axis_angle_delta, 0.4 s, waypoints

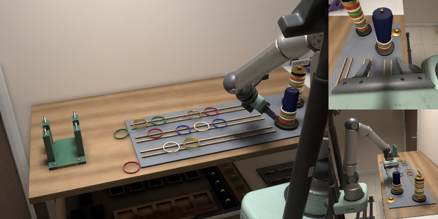R 363 -6 93, 10 -70 -70, -99 -13 0, 72. Camera -667 688 856, 81 -23 -53, -29 -96 -2

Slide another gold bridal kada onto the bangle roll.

position: -0.5 16.3 -1.2; rotation: 0.02 0.02 1.00 12.8
